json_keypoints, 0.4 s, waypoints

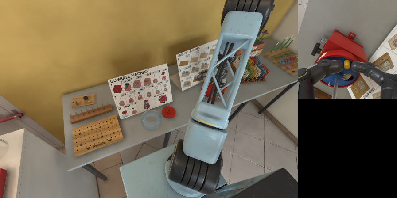R 521 -549 129, 8 -11 -99, 87 50 1, 16, tips 0 -21 158, 30 117 163, 0 18 160, -30 117 163. Base. Camera 9 175 920, 56 -23 -80, -38 -93 0
{"arm": {"points": [512.0, -535.8, 248.3, 505.8, -558.0, 129.2, 536.6, -540.1, 129.6], "thumb": [0.0, -20.8, 157.6], "index": [30.3, 116.9, 163.2], "middle": [0.0, 18.1, 160.2], "ring": [-30.3, 116.9, 163.2]}, "base": [0.0, 0.0, 0.000]}

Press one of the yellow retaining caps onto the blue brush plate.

{"arm": {"points": [511.7, -535.9, 258.3, 505.0, -558.3, 139.2, 536.7, -540.0, 139.6], "thumb": [0.0, -21.1, 157.8], "index": [30.3, 123.7, 157.3], "middle": [0.0, 18.0, 160.1], "ring": [-30.3, 124.3, 157.4]}}
